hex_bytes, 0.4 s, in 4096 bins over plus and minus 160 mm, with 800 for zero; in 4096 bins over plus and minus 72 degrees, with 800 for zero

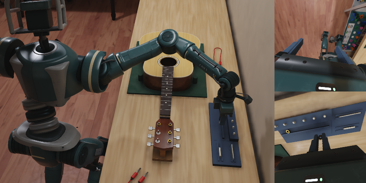R 328 1038 1031, 1 100 0, -7 0 -100, 13. L -590 775 1560, 0 100 0, 96 0 -28, 110. Base. Camera 1119, -2 65 76, 100 2 0

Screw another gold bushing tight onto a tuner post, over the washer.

45E9395FE7FE7F55EFFFC800800800800800800000800800800
